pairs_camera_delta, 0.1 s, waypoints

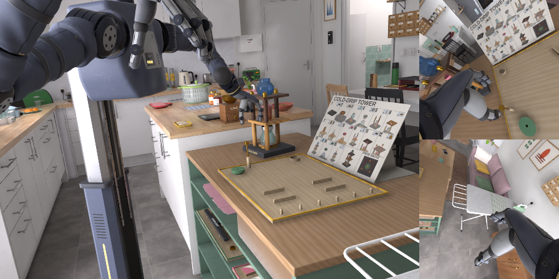R -60 -124 509, 9 97 24, 96 -3 -26, 96, tips 15 -12 123, 21 106 124, 4 106 125, -13 107 122, -28 104 102. L 172 -82 1403, 10 97 24, -89 20 -42, 69, tips 15 -5 124, 23 -89 125, 6 -89 125, -10 -40 66, -22 -39 60. Base. Camera 496, -9 -97 -24

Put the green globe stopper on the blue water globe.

R: position x=+0 y=+0 z=+0 | L: position x=-42 y=+58 z=-16 rotation rx=+0.0 ry=-0.6 rz=-0.2 thumb thumb_x=+0 thumb_y=+0 thumb_z=+0 index index_x=+1 index_y=+0 index_z=+0 middle middle_x=+0 middle_y=+0 middle_z=+0 ring ring_x=+0 ring_y=+0 ring_z=+0 little little_x=+0 little_y=+0 little_z=+0 | base forward=+0 left=+0 turn_left=+0.0
